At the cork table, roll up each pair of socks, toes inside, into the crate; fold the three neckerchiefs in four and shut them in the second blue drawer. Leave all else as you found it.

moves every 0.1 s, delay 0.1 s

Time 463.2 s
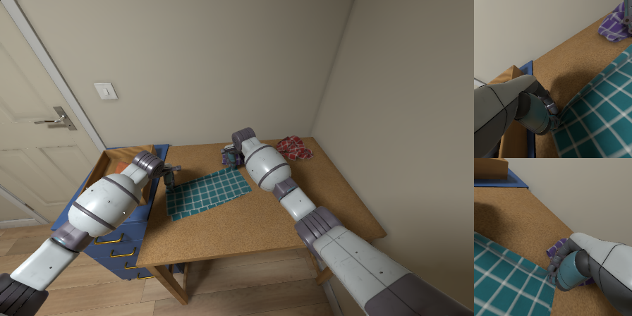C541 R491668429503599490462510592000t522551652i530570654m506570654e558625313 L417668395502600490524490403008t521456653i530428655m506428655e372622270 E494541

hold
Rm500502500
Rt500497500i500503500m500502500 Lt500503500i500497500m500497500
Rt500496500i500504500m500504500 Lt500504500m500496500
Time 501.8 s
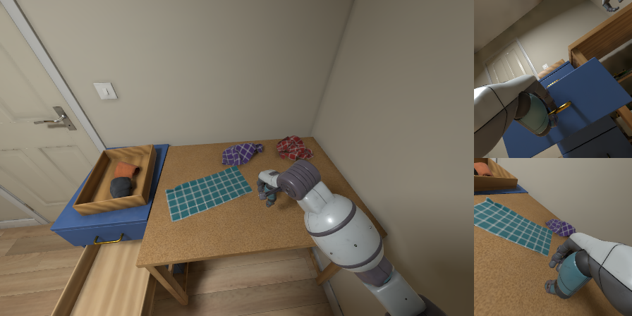C541 R525643358500600500475500597031t521533653i530584655m506584654e606643263 L363740253492558581506581442005t523449649i530424654m506423654e390630154 E494541

L501501489
L501501489
hold
hold
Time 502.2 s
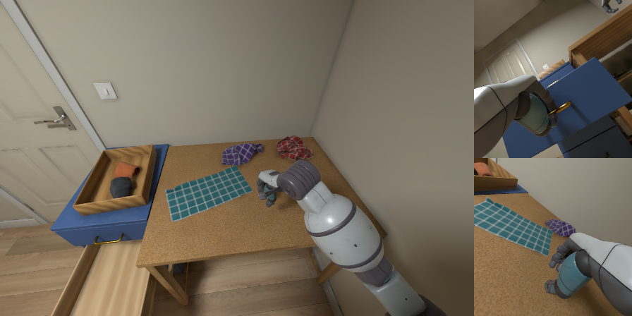C541 R525644358500600500475500597031t521533653i530584655m506584654e606643263 L363740251492558581506581442005t523449649i530424654m506423654e390629153 E494541

hold
L500500500
hold
hold
Lt501487495i500515495
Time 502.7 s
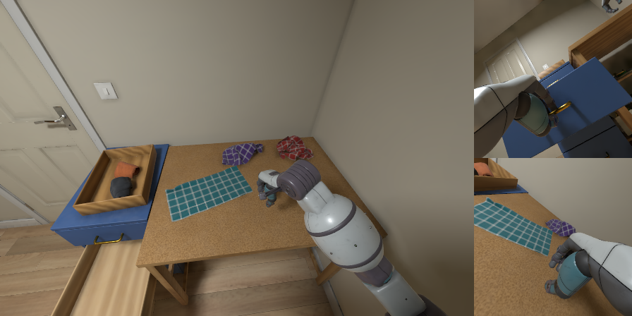C541 R525643358500600500475500597031t521533653i530584655m506584654e606643263 L363740251492558581506581442005t522450649i530425654m506424653e390629153 E494541

Lm501507498
L500500500
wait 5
Lt501488496i499513496m500506498
Lt501490497i499512496m500505498
Lt501494498i500508498m500503499
Lt500498499i500502499m500501499
Lt500499500i501500500m501500500
Lt500500499m500499500
Li500499500
Lt500500499m500499500
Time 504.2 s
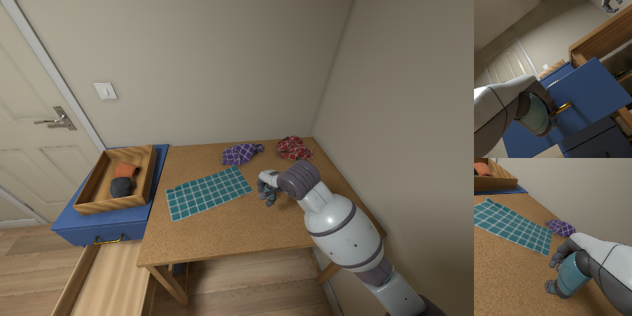C541 R525643358500600500475500597031t521533653i530584655m506584654e606643263 L363740251492558581506581442008t522452650i531424654m507423654e390629153 E494541

Lt500503500i500497499m500497499
Lt500504500i500496499m500496499
Lm500497500
Lt500505502i500498501
L500500499t499509503i500497501m500497501
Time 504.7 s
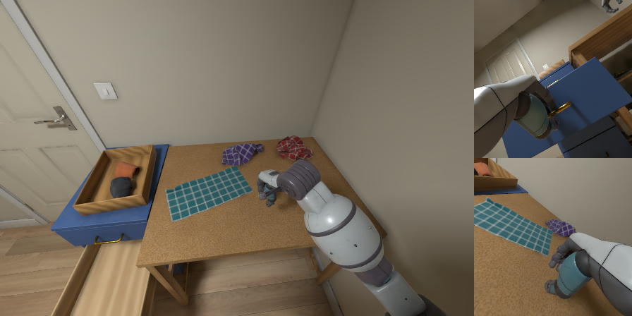C541 R525643358500600500475500597031t521533653i530584655m506584654e606643263 L363740251492558581506581442015t522455650i530420653m507420653e390629153 E494541

L501499493t499510503m499497501
L501496486
L502489478t500506501i499497500m499497500
L503482475i499499500m500499500
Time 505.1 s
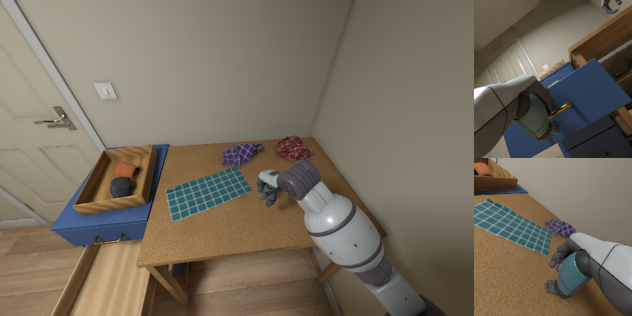C541 R525643358500600500475500597031t521533653i530584655m506584654e606643263 L363739249492558581506581442027t521465653i530417654m506417655e390628151 E494541

L503477479498500500500t500504500i500497500m500497500
L502475487496500500500t500502500i500499500m500499500
L501473492494500500500t500503500i500497500m500497500
L501471494494500499500
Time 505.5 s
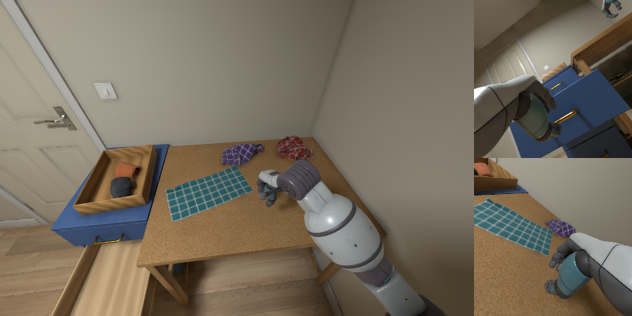C541 R525643358500600500475500597031t521533653i530584655m506584654e606643263 L364731241491561579507579439034t521469653i530415654m506414655e389618141 E494541

L501469495494501499500t500503500i500498500m500497500
L501469497495501499500
L500474498496500500500i500499500
L500481499498500500500
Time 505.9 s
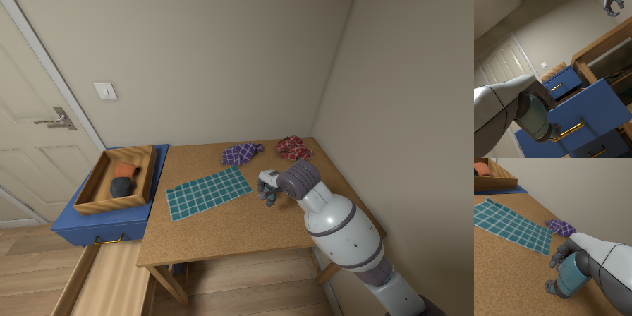C541 R525643358500600500475500597031t521533653i530584655m506584654e606643263 L364719238493568573507573432039t521472653i530412654m506412655e384603132 E494541

L500490500499500500500
hold
hold
hold
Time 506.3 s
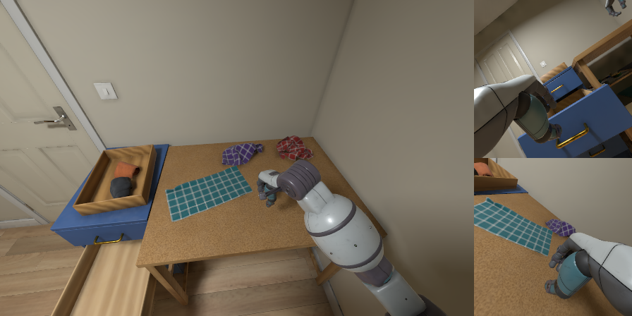C541 R525643358500600500475500597031t521533653i530584655m506584654e606643263 L364714238492570571507571430040t521472653i530412654m506411655e384598129 E494541

hold
L500492509499500500500
L499484520497501500500
L498475531495501499500
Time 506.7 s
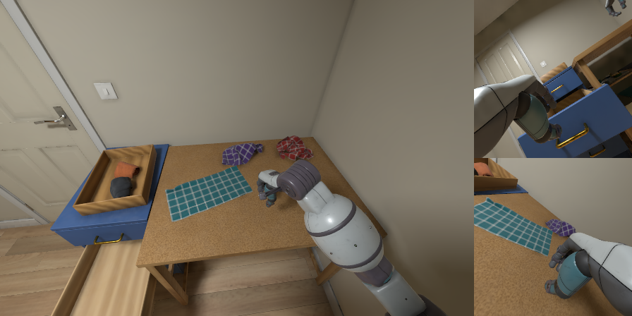C541 R525643358500600500475500597031t521533653i530584655m506584654e606643263 L364713239492570571507571430040t521472653i530412654m506411655e383597129 E494541

L498471536495501499500e485481500
L500468538494501499500e486484501
L501468539494501500500e488486501
L503469538494501500500e491490501
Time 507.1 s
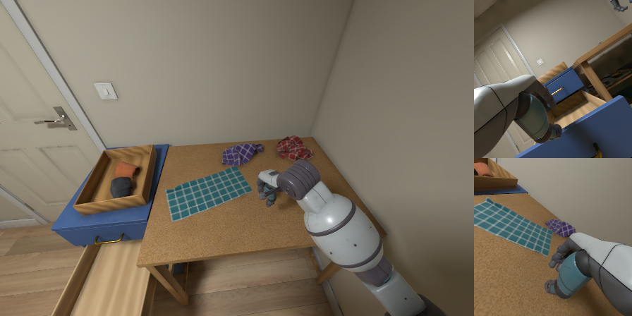C541 R525643358500600500475500597031t521533653i530584655m506584654e606643263 L364702253494575565507566425040t521472653i530412654m506411655e378591129 E494541

L504467539495501500500e495494502
Re500497497 L504468537495502500500e497498502
Re500501498 L504469536494502499500e498502503
Re500503500 L505470536494501499500e500507504
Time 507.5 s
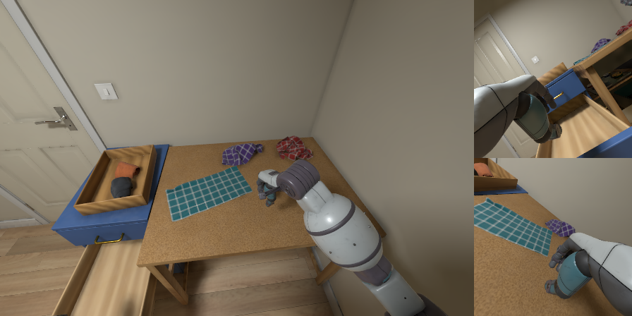C541 R525644359500600500475500597031t521533653i530584655m506584654e606643263 L365690269496581559505559419040t521472653i530412654m506411655e375589130 E494541

L506468537495501500500
L507468536495503500500
L508468535494505500500
L511468535493505501500
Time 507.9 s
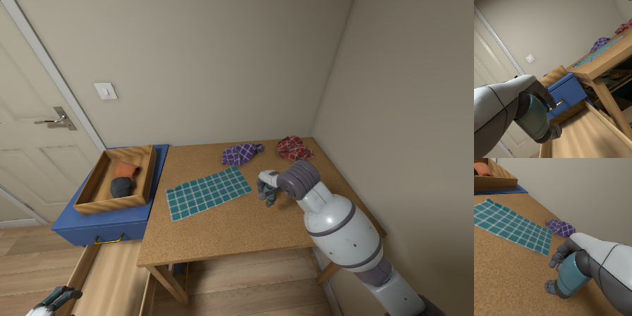C541 R525644358500600500475500597031t521533653i530584655m506584654e605643263 L368677282498586551504551414040t521472653i530412654m506411655e374592132 E494541

L513467535493505501500
L516466535494505501500
L518466535494506500500
L520468534494506500500
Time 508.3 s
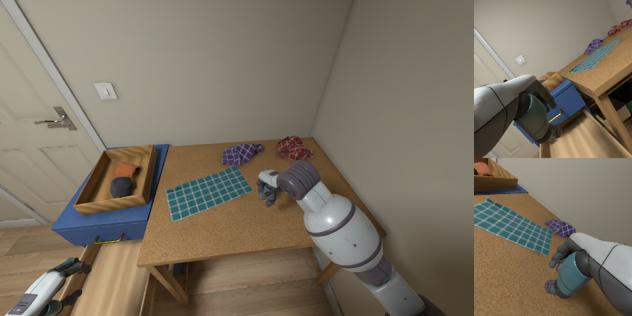C541 R525644358500600500475500597031t521533653i530584655m506584654e606643263 L373664296500590543497543410040t521472653i530412654m506411655e369596140 E494541

L521468534494506500500
L523470534494505501500
L524471534493505501500
L525474534493506500500
